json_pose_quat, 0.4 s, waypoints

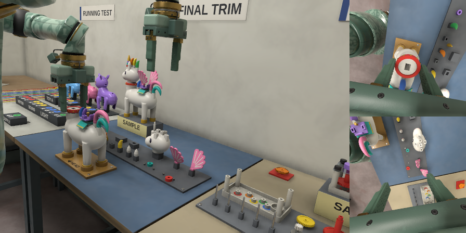R 481 -193 302, 0 0 -100, 100 -7 0, 76. L 374 52 158, 1 2 -100, 100 -6 1, 50. Base. Camera -50 -652 355, 77 59 -25, 62 -78 8
{"right": {"position": [0.481, -0.193, 0.302], "rotation": [0.001, 0.731, 0.683, 0.001], "gripper": 0.076}, "left": {"position": [0.374, 0.052, 0.158], "rotation": [0.004, -0.730, -0.684, -0.008], "gripper": 0.050}, "base": [0.000, 0.000, 0.000]}

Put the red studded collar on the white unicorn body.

{"right": {"position": [0.492, -0.184, 0.277], "gripper": 0.077}, "left": {"position": [0.374, 0.052, 0.154], "rotation": [0.001, -0.730, -0.684, -0.004], "gripper": 0.040}}
